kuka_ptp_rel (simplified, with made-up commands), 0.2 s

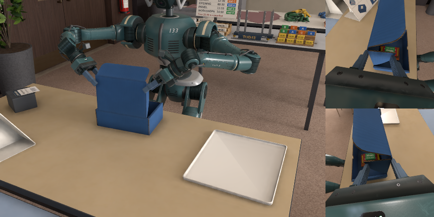R joints 93 48 -88 86 131 -61 -69, 537 -118 203, 8 76 -64, 98 5 18, 60. L joints 81 52 -72 96 115 -60 -55, 523 117 203, 18 -75 -63, -97 -6 -22, 61. Torso joints 304. Base. Camera 1596 650 709, -82 -36 -45, -40 92 -1

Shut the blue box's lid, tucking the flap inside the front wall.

R: PTP_REL {A1 -3.07, A2 7.93, A3 0.44, A4 13.93, A5 -7.47, A6 12.31, A7 -2.60}
R: GRIP(53.4)
L: PTP_REL {A1 -3.79, A2 6.77, A3 -0.43, A4 12.93, A5 -9.78, A6 11.39, A7 0.28}
L: GRIP(52.7)
